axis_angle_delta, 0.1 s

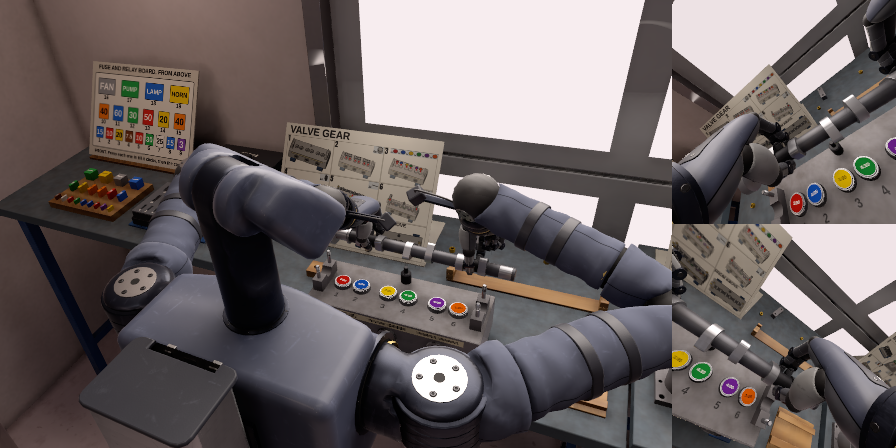R 473 -167 205, -8 1 -100, 100 1 -8, 18, tips 14 30 124, 22 63 125, 5 63 125, -10 42 56, -22 42 51. L 470 35 206, 21 0 -98, -98 0 -21, 18, tips 15 -32 124, 25 -64 126, 6 -66 124, -10 -43 56, -22 -42 51. Base. Camera -322 -331 874, 71 40 -58, 43 -90 -8

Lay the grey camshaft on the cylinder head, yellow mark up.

right position: -2.4 2.6 -0.4; rotation: -0.23 -0.71 0.67 0.7; gripper: 0.3; thumb: 0.5 3.1 -1.3; index: -0.1 -1.7 -0.6; middle: 0.0 -1.7 -0.8; ring: 0.0 0.0 0.0; little: 0.0 0.0 0.0
left position: -2.7 2.7 -0.4; rotation: -0.43 0.10 0.90 0.8; gripper: 0.3; thumb: 0.4 -3.1 -1.4; index: -0.3 2.1 -0.8; middle: -0.1 0.8 -0.2; ring: 0.0 0.0 0.0; little: 0.1 0.1 0.0
base: 0.0 0.0 0.0
